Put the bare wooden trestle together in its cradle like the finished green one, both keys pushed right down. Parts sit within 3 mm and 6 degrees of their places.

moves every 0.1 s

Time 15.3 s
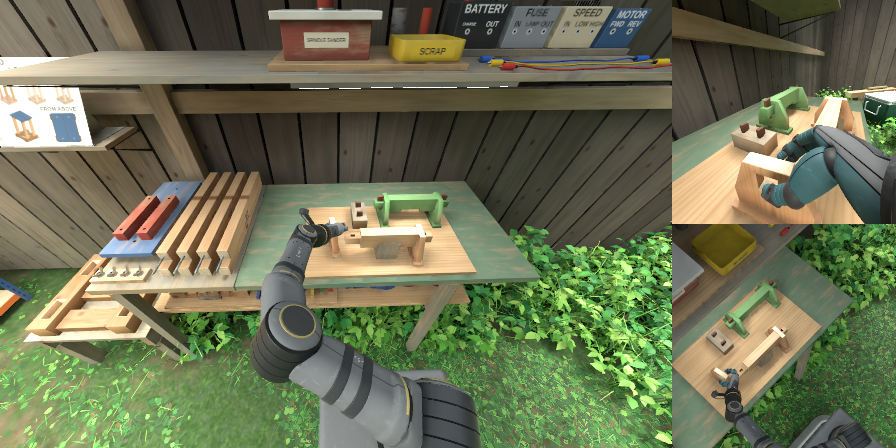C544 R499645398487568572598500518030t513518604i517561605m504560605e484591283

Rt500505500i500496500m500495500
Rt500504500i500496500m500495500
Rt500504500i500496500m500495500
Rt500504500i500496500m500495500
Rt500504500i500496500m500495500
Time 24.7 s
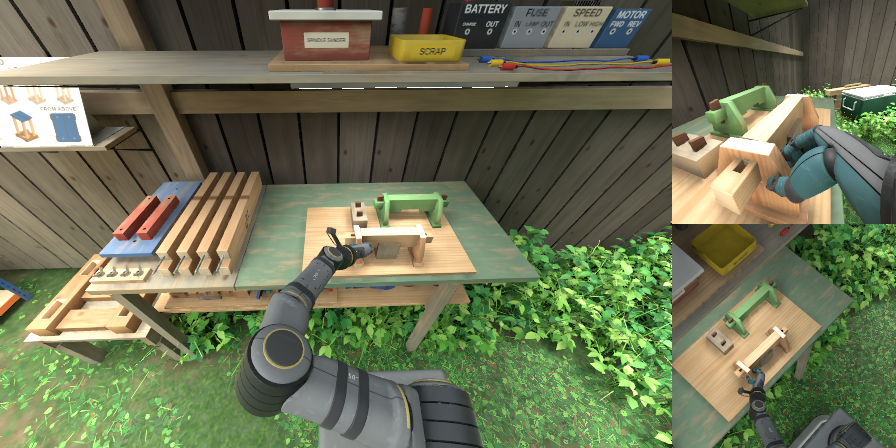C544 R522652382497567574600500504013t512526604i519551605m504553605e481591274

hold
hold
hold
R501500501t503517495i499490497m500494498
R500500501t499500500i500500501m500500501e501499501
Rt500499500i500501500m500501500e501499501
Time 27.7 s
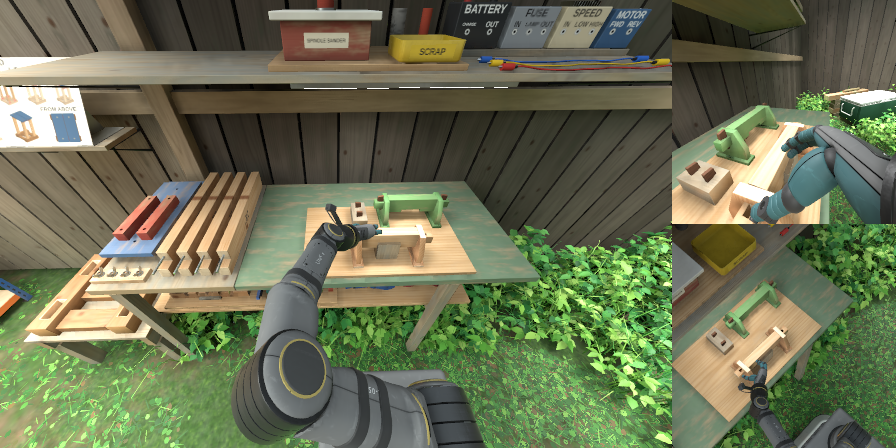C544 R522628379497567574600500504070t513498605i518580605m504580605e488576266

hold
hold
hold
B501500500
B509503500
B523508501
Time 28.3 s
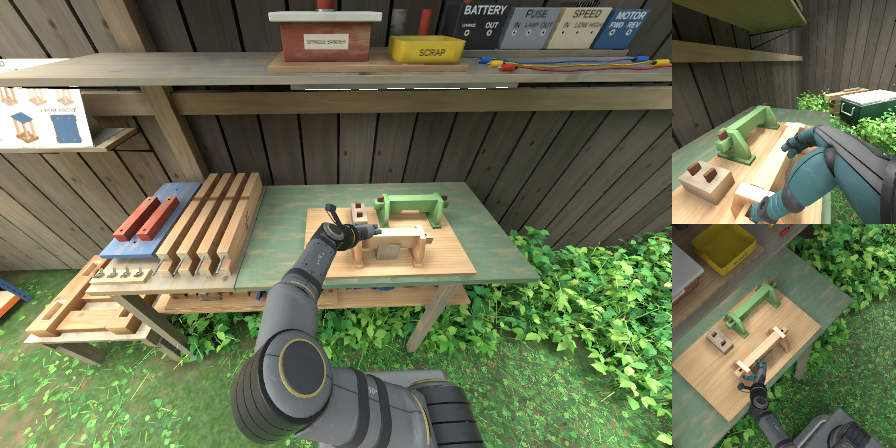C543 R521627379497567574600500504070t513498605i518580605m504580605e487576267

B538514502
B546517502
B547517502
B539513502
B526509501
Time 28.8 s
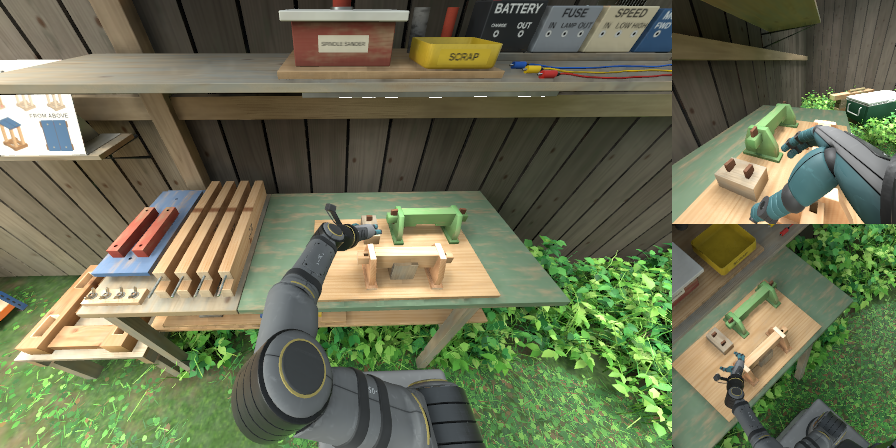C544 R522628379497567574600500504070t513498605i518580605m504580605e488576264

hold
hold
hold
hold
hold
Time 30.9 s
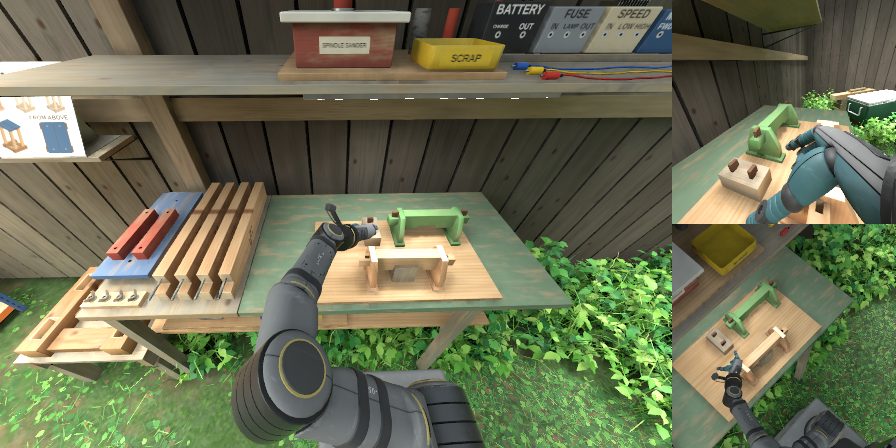C544 R521628379497567574600500504060t513490603i513588604m505537563e487576267

R509510518500500499500t500516501i500489501
R515519533501500498500t500515501i500488501
R519526546501501497500t500512500i500492499
R523531554t500506500i500493499
R525534557501501498500t500507500i500498500
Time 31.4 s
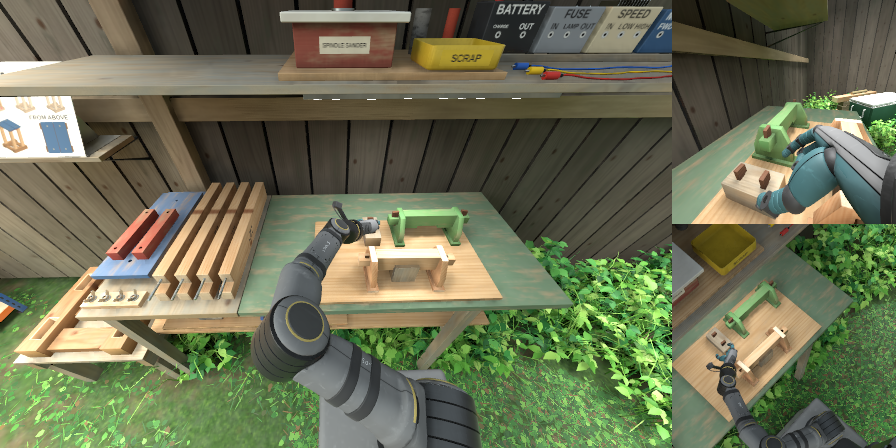C544 R528637395500566575600497503034t513508604i513572605m505537563e486584281

R525533554501500498500t501517498i501486499m500500498
R522530549501500498500t500501500i500498500m500499500
R518523538501500498500t500510499i501487499m500500499
R513516527t499492500i499505500m500500501
R507508514t499494500
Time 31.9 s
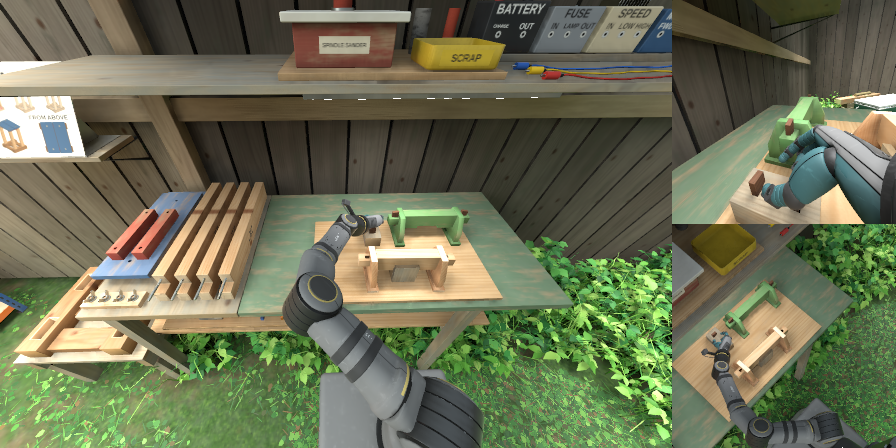C544 R535648412502566575600494502023t513515604i513565605m505537562e492597300

R503503506i499507500
hold
hold
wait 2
R501504506t500506500i500495500
R501510513
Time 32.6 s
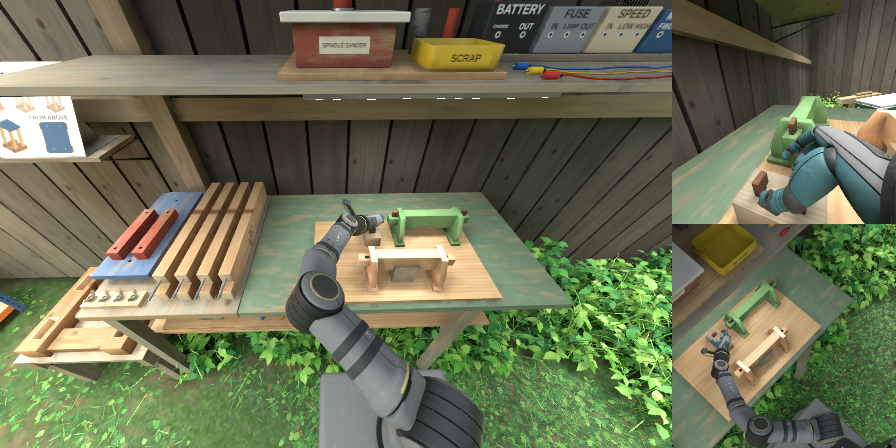C544 R536649414502565576600494502028t512512604i512568605m505537562e492598302

R501515518500499499500i500495500
R500516520t500504500i500495500
R501514516t500504500i500495500
R501510511i500495500
R501505506t500504500i500495500
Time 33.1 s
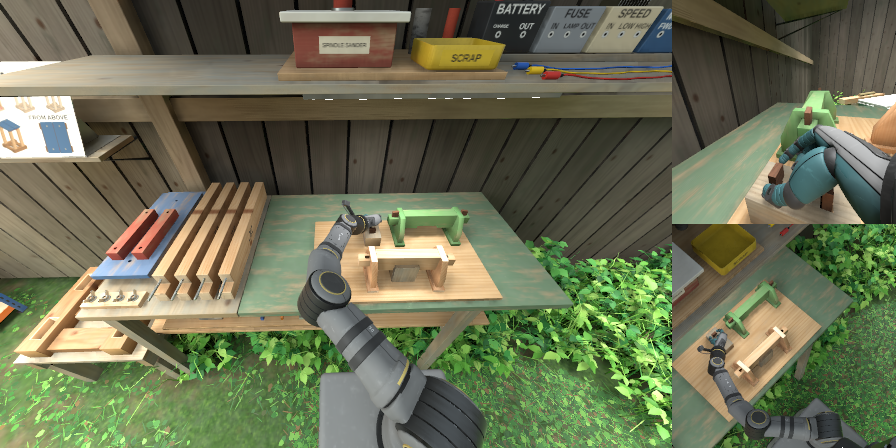C544 R536655420502566575600493503018t512518604i513560605m505537562e496605308

Ri500495500
Rt500504500i500495500
Rt500504500i500495500
Rt500504500i500495500
Rt500504500i500501500
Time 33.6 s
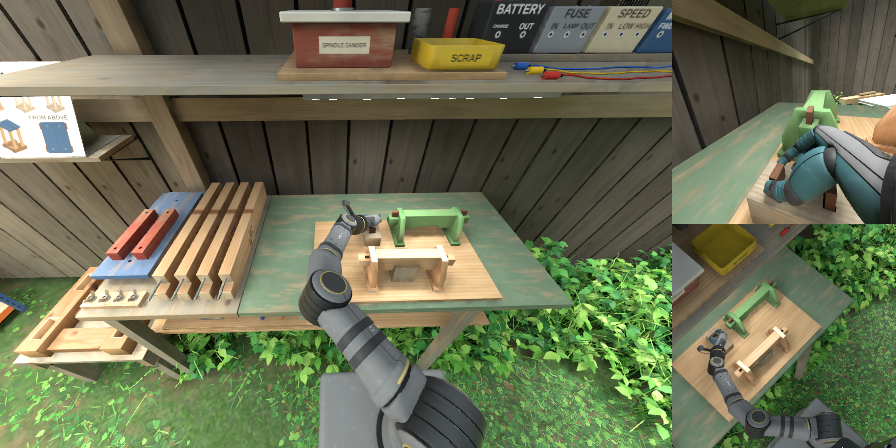C544 R536655421502565576600493503012t512522604i512556606m505537562e496605308

Rt501502499i501496499
Rt501506499i502492498m500500498
Rt501509497i502487496m500500497
hold
R500495500t501510498m500500497
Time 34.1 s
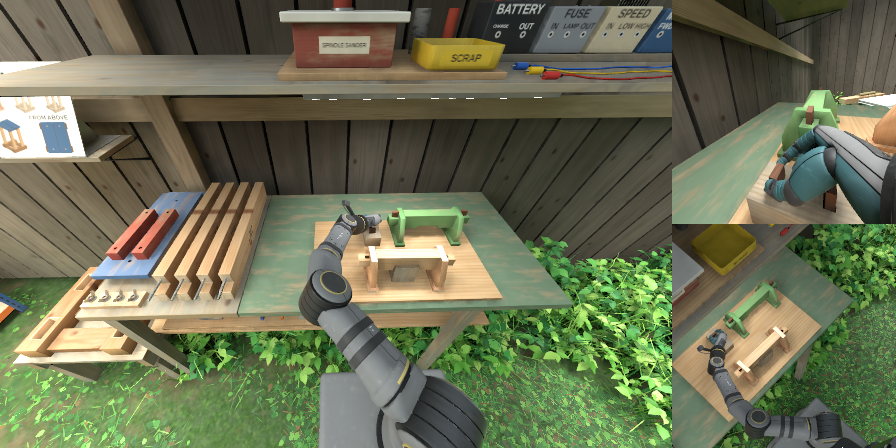C544 R536655421502565576600493503010t513522604i513554605m505537560e496605308

R500486500i501489497m500500497e502488499
R499473500
R499462499t501511497m500500497
R507459493
R520463480500501501500
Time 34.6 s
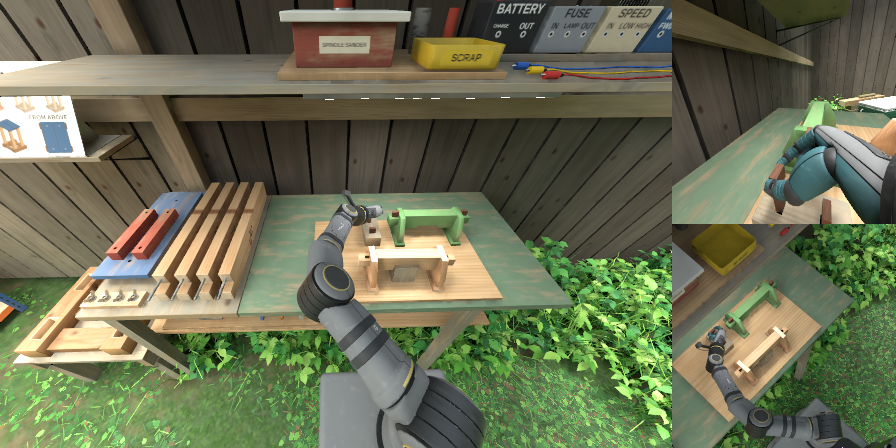C544 R536642420502565576600493503010t513522604i513554605m506537556e497598307

R535471468m500500498
R545478459
R549482455499501501500
R551484453499501502500m500501498
R551484452
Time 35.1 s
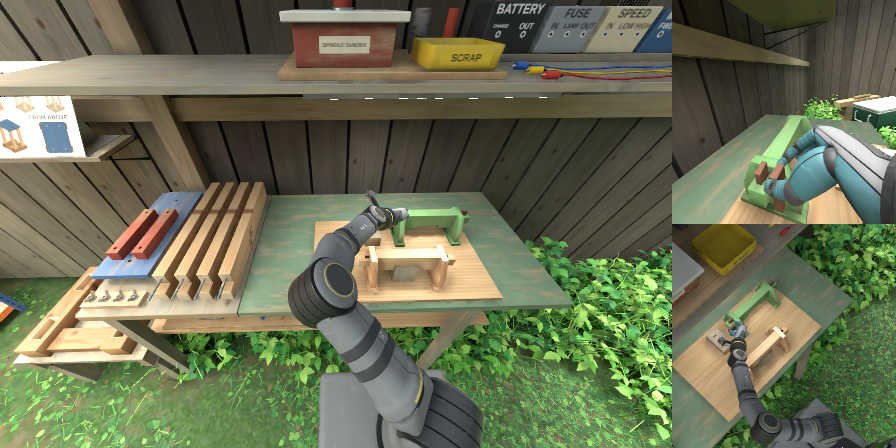C544 R554633403501566576600495503011t513523604i513554605m506538553e497582298

R551485453
R551484453500501501500
R551484453
R551484453499501502500
R551485453
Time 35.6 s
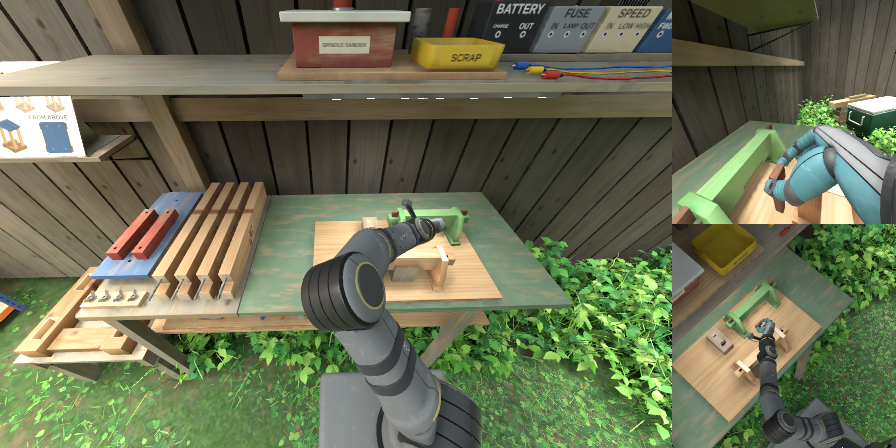C544 R576626383501566575600497502011t513523604i513554605m506538553e504568289

R549487454
R546488457
R536494465500501501500
R524503477
R511508489
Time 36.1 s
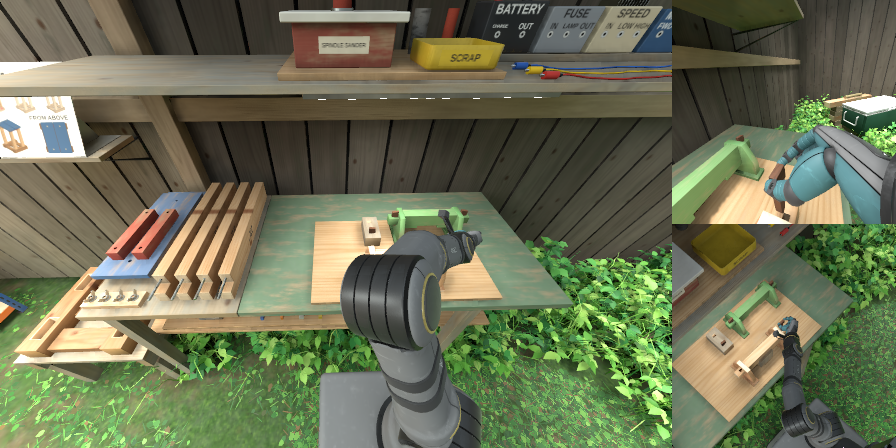C544 R591624368500566575600498502011t513523604i513554605m506538553e516557282

R504507496
hold
hold
hold
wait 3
R501503501501500500500e497503505
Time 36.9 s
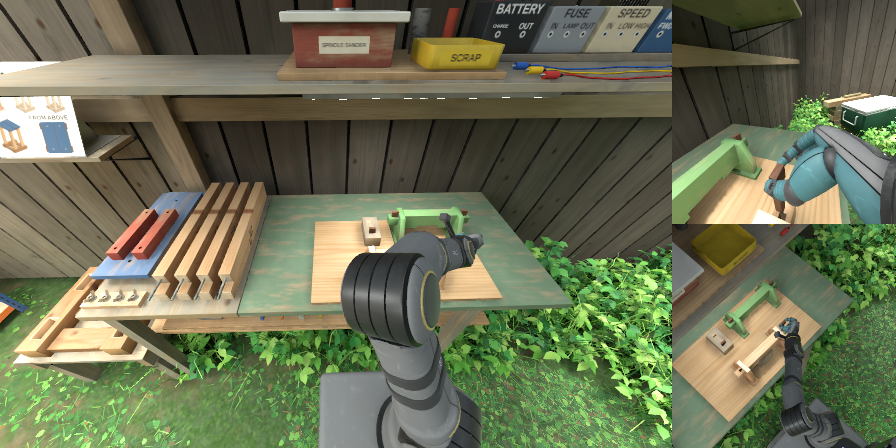C544 R591625367500566575600498501011t513523604i513554605m506538553e516557283

R502508501502500501500e495505510
R501513501502500501500e494508513
R500516500e494509514
R500518500501500500500e494509514
R500519500e495510515
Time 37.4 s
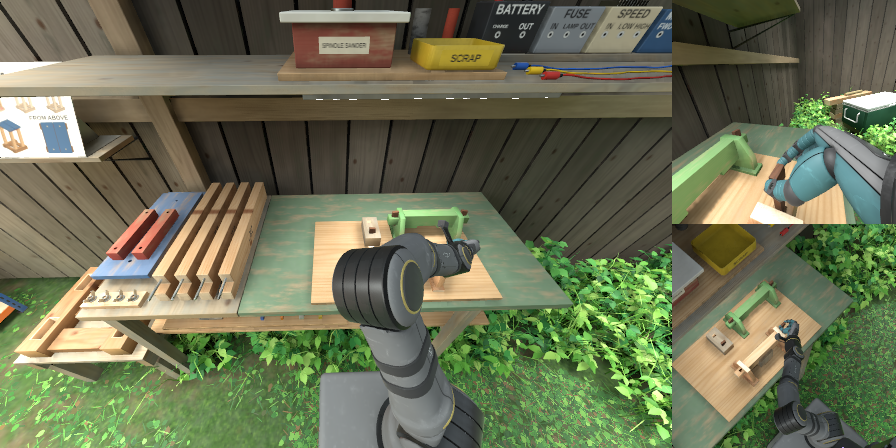C544 R592631367500564577600499501011t513523604i513554605m506538553e514560287

R500521500
R500521500
R500519500
R500516501
R500511501
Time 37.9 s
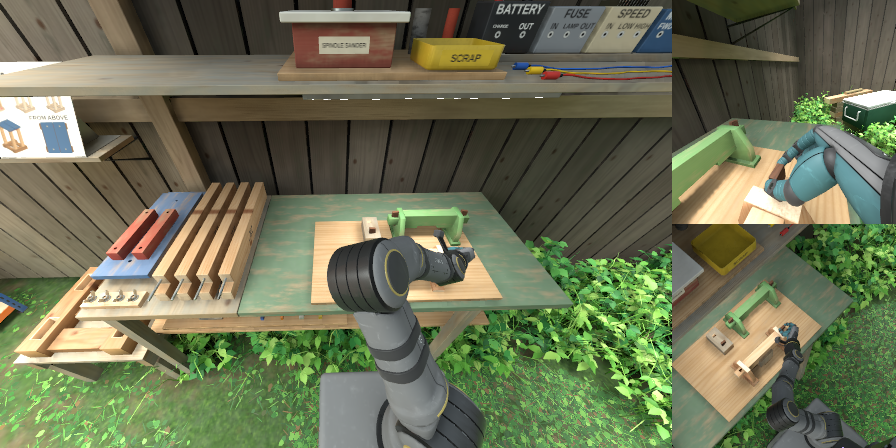C544 R591639367500564577600499501011t513523604i513554605m506538553e512565294

R500507500
R500503500
hold
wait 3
Rt500505499i501494499
Rt500499500i500499500
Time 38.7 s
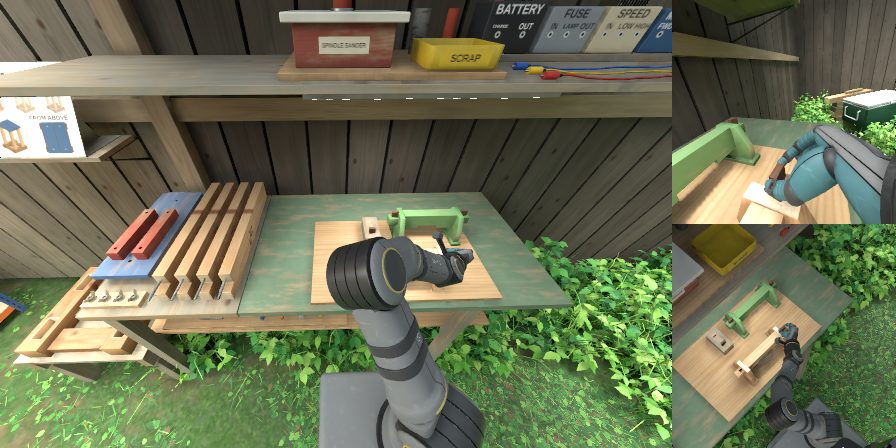C544 R591640367500564577600499501011t513523604i513555606m506538553e512566295

Ri500501500
Rt500498500i500501500
Rt500498500i500502500
Rt500497500i500502500
Rt500496500i500505499m500499504
Rm500498506
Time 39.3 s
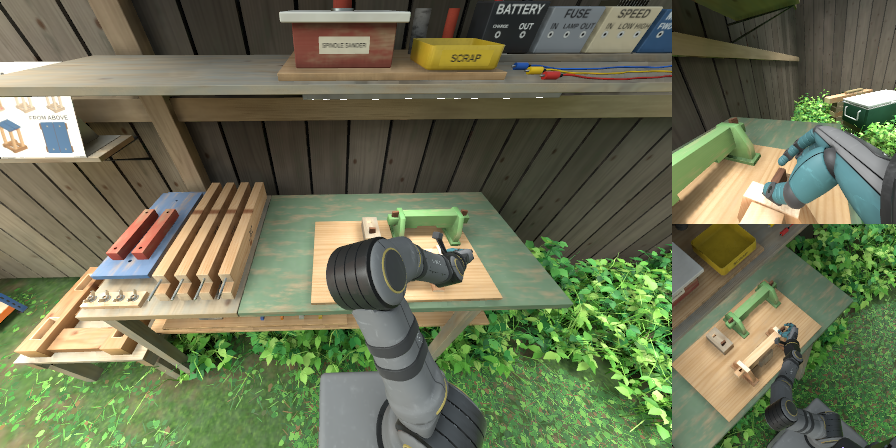C544 R591640367500564577600499501017t513518604i512559605m506537554e512566295

Ri500503500m500499507
Rm500500505
R501497500m500500504
R501491500
R497488500
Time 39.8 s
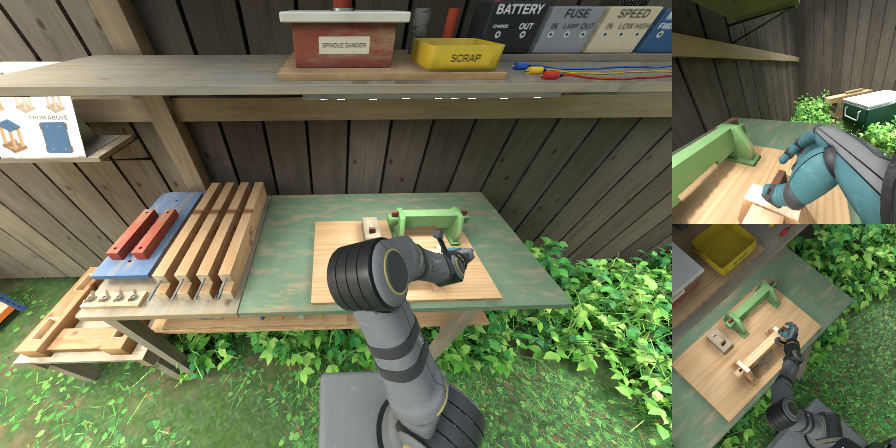C544 R591638367500564577600499501019t513517604i512562605m506536561e512565294

R490489499
R484494499
R482499500
R486504500
R492509500
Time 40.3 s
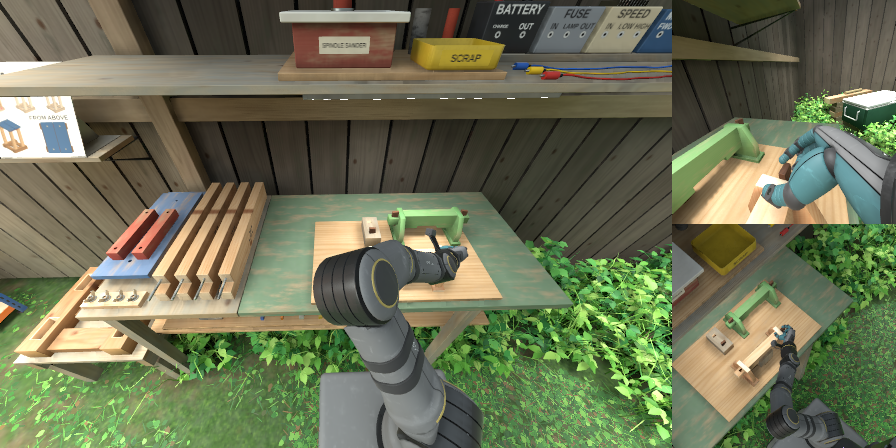C544 R585637367500564577600499501019t513517604i512562605m506536562e508565290

R497510500
R499510500
R500506501
hold
R500504501
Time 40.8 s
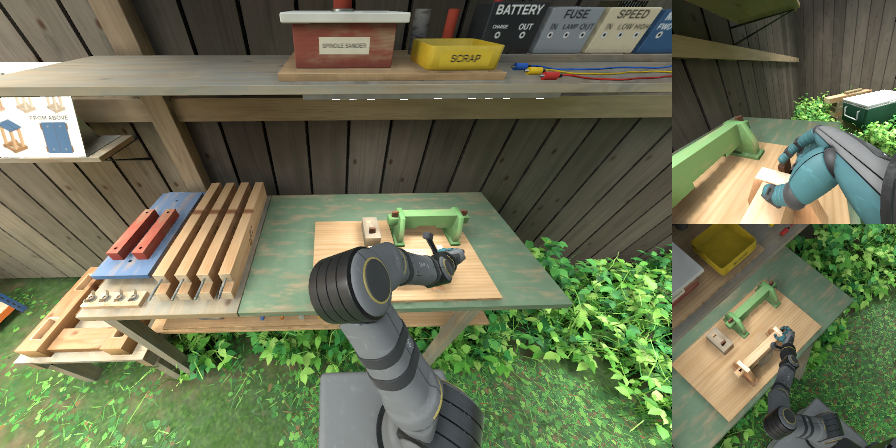C544 R585639367500564577600498501019t513517604i514562605m506536562e507567292

hold
hold
hold
R496496504498500500500t500494500i498506499
R491489508496500500500t500492500i498510499
R478486519492500500500i498511499
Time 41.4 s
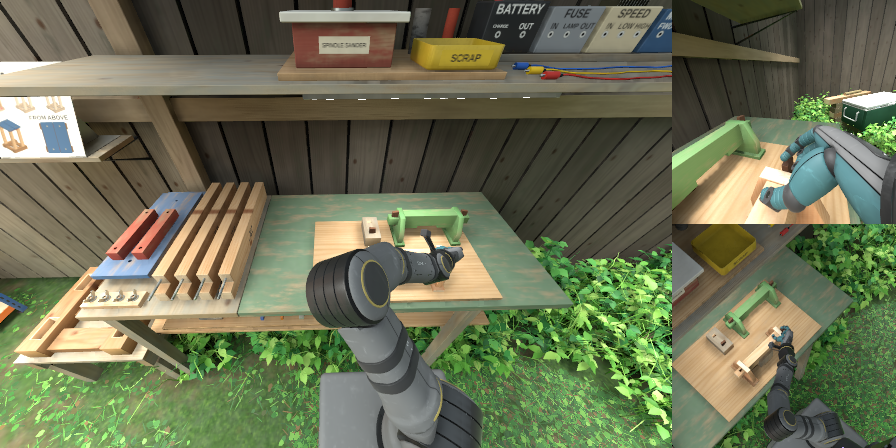C544 R583637368501565576600498501028t512512604i512568605m506536562e506567290

R465489528488500499500i499506500
R453498537484501499500i501500500
R447505542481501498500
R444510544480500499500
R444511545480500499500e501515524
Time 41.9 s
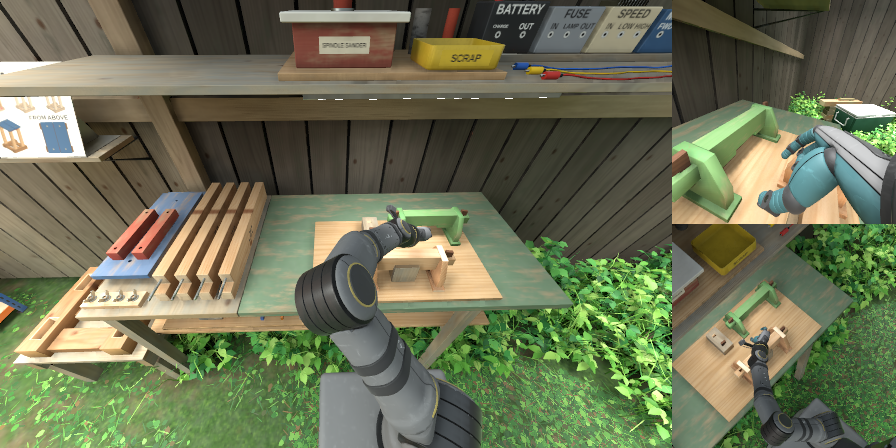C544 R563638383503582558600496501031t513509604i513570605m506536562e502570290

R444512545480500499500e505519530
R445512544480500498500
R448511542481500499500
R452510538483500499500e505540538
R463508529487500500500e505537531
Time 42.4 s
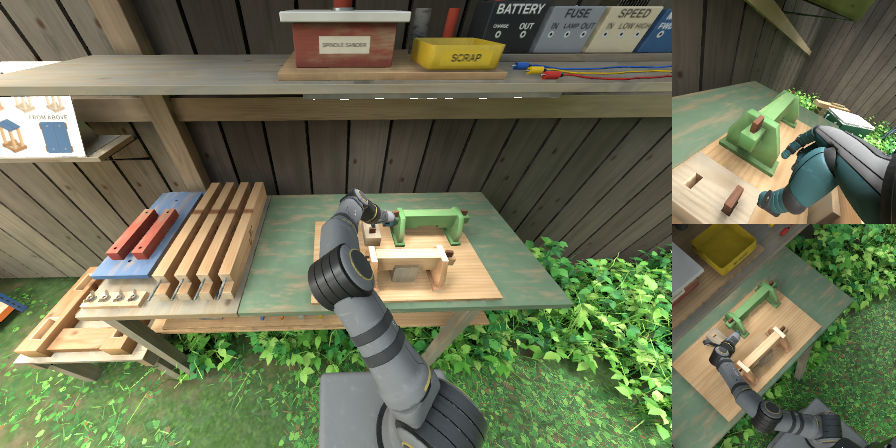C544 R541643400506594533600494501031t513509604i513570605m506536562e504581304

R473507520491500500500e504531523
R486504511e503518513
R494501505e501508506
hold
R500499500500499500500
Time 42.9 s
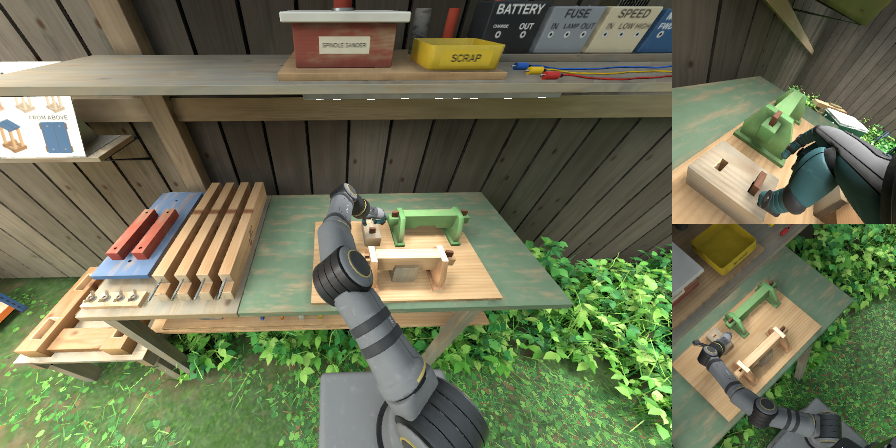C544 R536645403506596528600494501031t513509604i513570605m506536562e505589310

hold
hold
hold
R501507503t500506500i500494500
R501514505500499501500
R501521507
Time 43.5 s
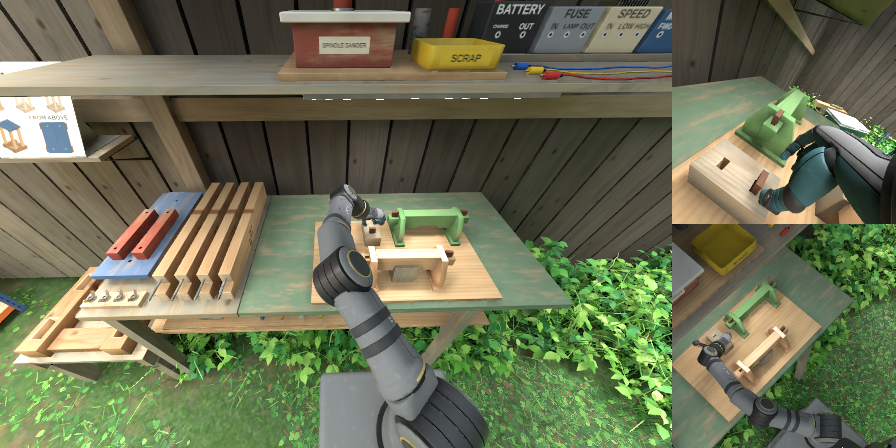C544 R536647404505596528600494502026t513513604i513566605m506536562e505590310

R501523507t500504500i500496500
R501520505500499500500t500504500i500496500
R501514504
R501507502t500503500i500496500
R501503501t500503500
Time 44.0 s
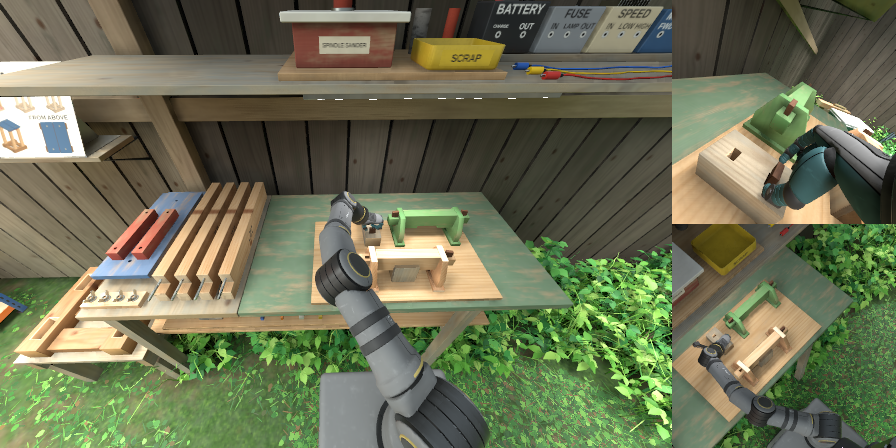C544 R536654406505596528600494504018t513518604i513561605m506536562e506595313

Rt500503500i500497500
Rt500504500i500497500
Rt500504500
Rt500504500i500497500
Rt500504500
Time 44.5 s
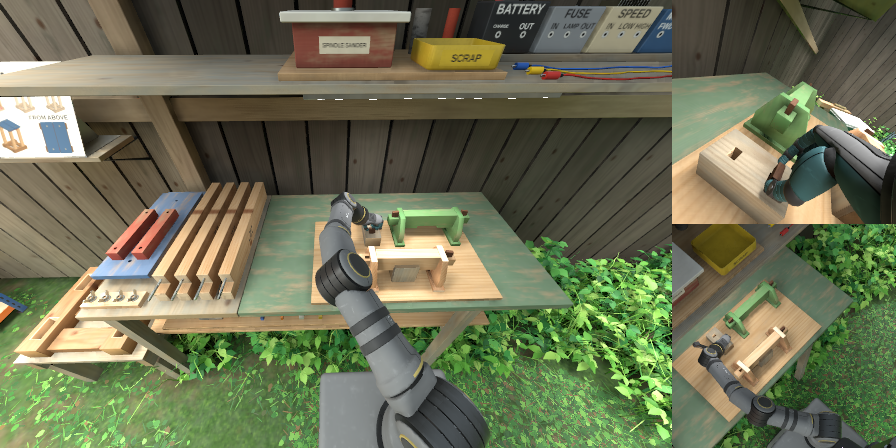C544 R536654406505596528600494504012t513522604i513557605m506536562e506595313

Rt500501500i500502500
Rt500503499i500498499
Rt500506498i501493498m500500498
R501495500t500510497i501490498m500500497
R500485500
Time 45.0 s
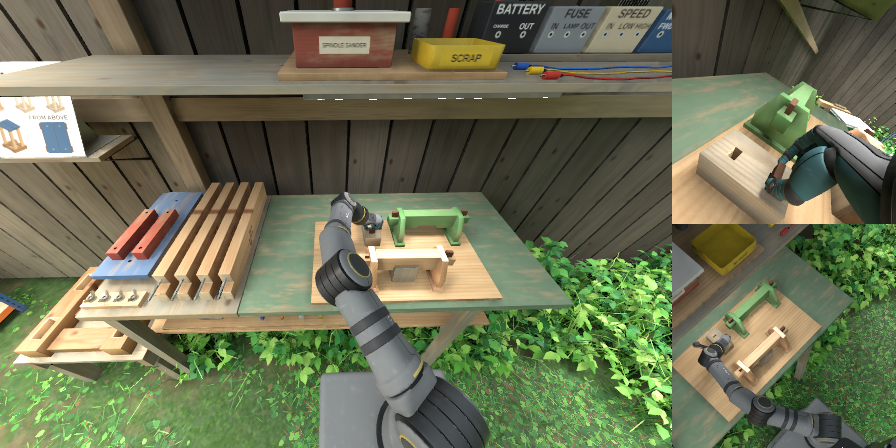C544 R536654406505596528600494504010t513524604i513557604m506536560e506595313

R500472500t501509498m500500497
R499461501i501491498m500500497
R499454500499498500500
R500450498499494501500t501509498m500500497
R500454494498486502500
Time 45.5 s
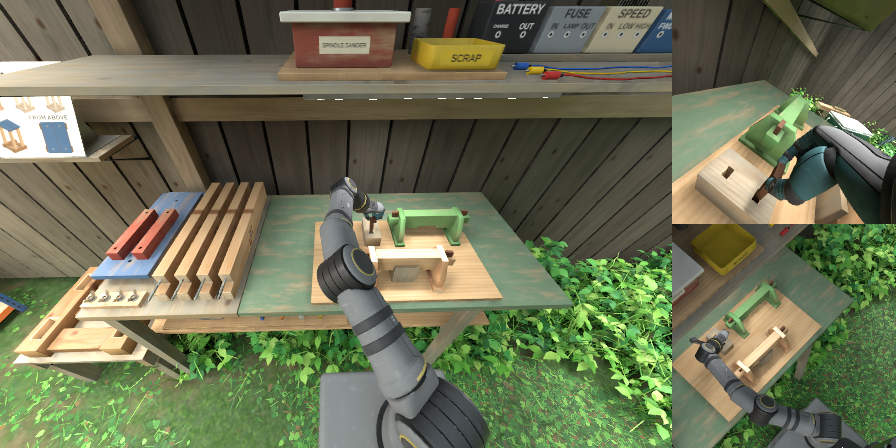C544 R535639406504596527600494506009t513524604i513556605m506536556e507589311

R499466489496476503500
R498479485495467504500m500501498
R498489483494462505500
R497493483494461505500e517460472
R498494483494460505500e519467477
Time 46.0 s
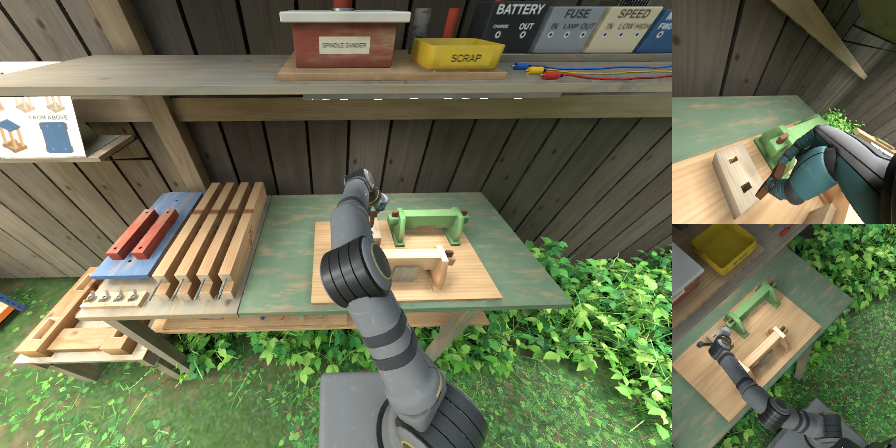C544 R534629401488597519587502548010t513524604i513556605m506537553e510571300

R497495484494460505500e521473482
R498495484494460505500e524477487
R497496484494461505500e526482491
R497496484494461505500e524487496
R496495484494460505500e520493500
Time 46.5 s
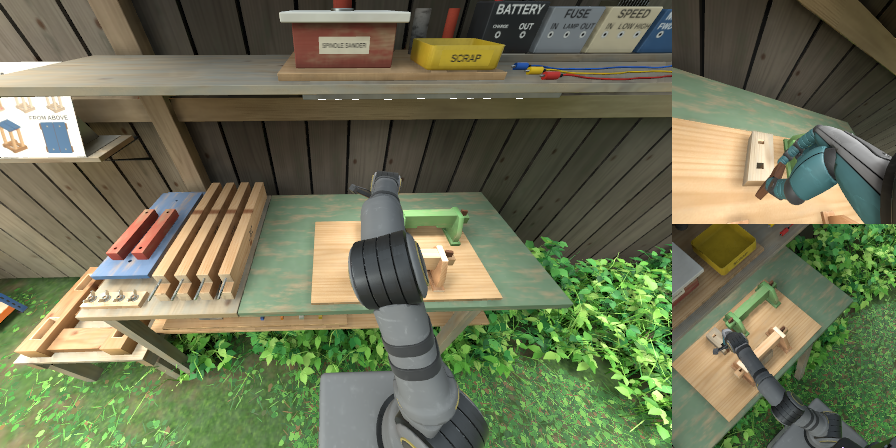C544 R532628393475597499547513587010t513525604i513556605m506537553e519562294

R496495485494460505500e515498505
R496495485495459505500e510502509
R496495484497459505500e505506511
R495495484499459505500e502508512
R495495483501459505500e499510513
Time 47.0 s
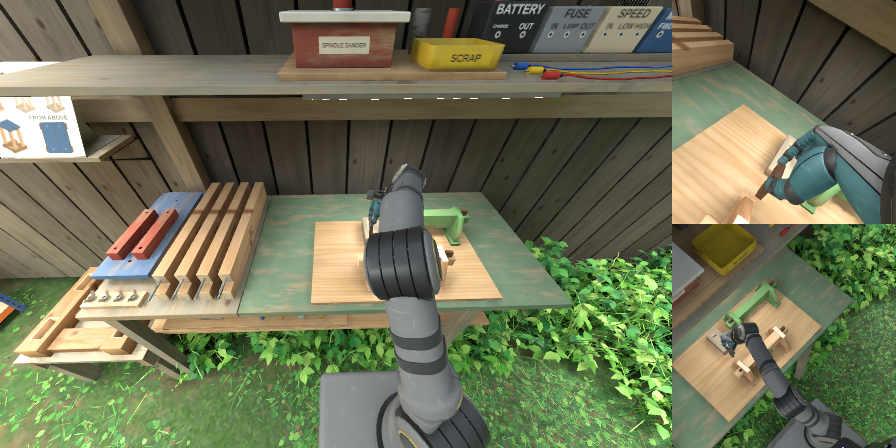C544 R529625386476595479490519598010t513525604i513556605m506537553e523562297

R495495483502460506500e498511514
R495496483503460506500e496514516
R495496483503460506500e495517518
R494496482503459505500e495519519
R494496482503459505500e500516517
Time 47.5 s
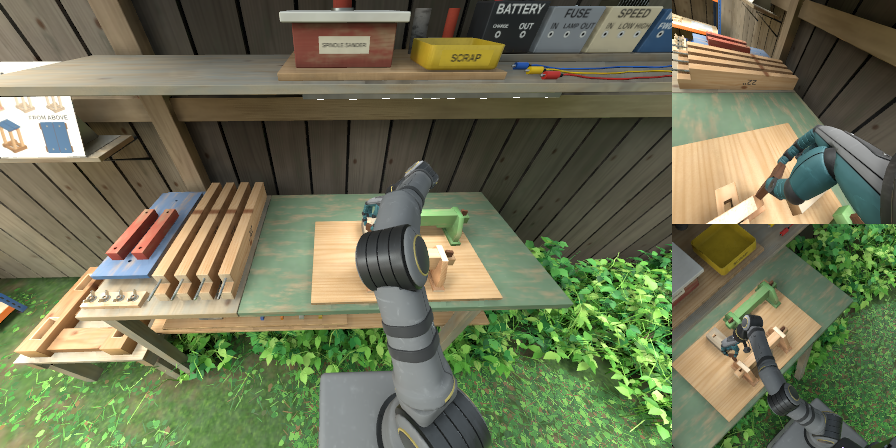C544 R527624378483594471437512577010t513525604i513556605m506537553e522568303

R494496482503459506500e505513515
R495496482503460506500
R495496482503460506500
R495497482503461506500
R495500483503462505500
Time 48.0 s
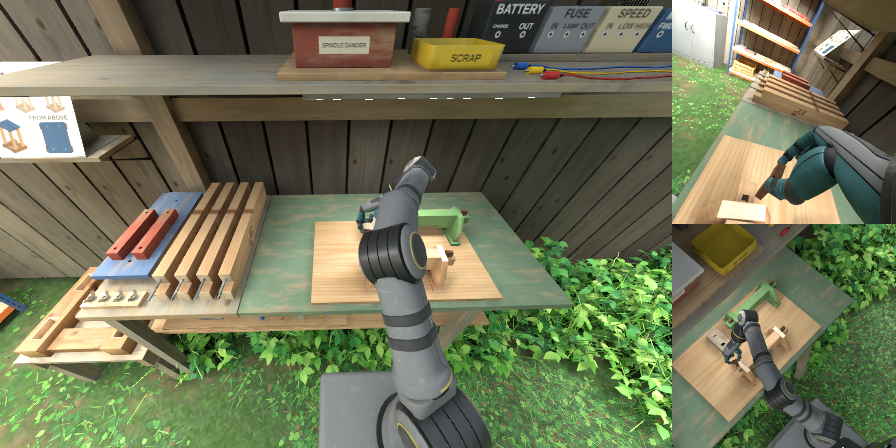C544 R525622371494595469404503529010t513525604i513556605m506537553e524572308

R497503485503468505500
R499507489502476503500
R500507493501486502500
hold
R500502499
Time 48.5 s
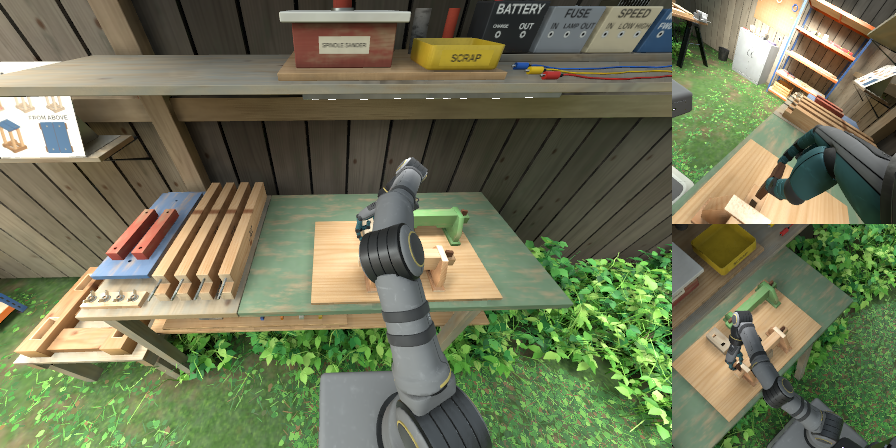C544 R524624366499596471400498496010t513525604i513556605m506537553e525575310

hold
hold
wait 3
R501503500
R502506500501500500500
R503511500
